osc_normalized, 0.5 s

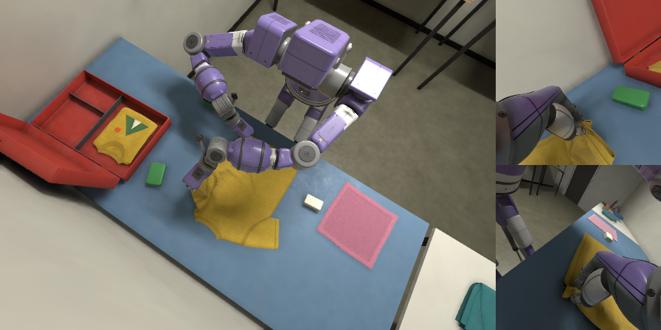R 310 -129 818, 0 0 -100, 1 100 0, 6, tips 15 36 125, 21 56 126, 4 58 126, -13 52 122. L 625 -176 914, 0 -14 -99, -99 14 -2, 0, tips 15 -40 124, 22 -51 126, 3 -48 126, -13 -47 122. Base. Camera 777 87 1899, -31 -11 -94, -53 84 8

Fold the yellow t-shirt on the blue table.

[0.001, 0.009, -0.002, 0.000, 0.000, 0.000, 1.00, 0.001, 0.010, -0.001, -0.003, -0.023, 0.003, 0.000, -0.039, 0.004, 0.000, -0.016, -0.002, 0.000, 0.000, 0.000, 0.000, 0.000, 0.000, 0.99, 0.000, 0.000, 0.000, 0.000, 0.000, 0.000, 0.000, 0.000, 0.000, 0.000, 0.000, 0.000, 0.000, 0.000, 0.000]
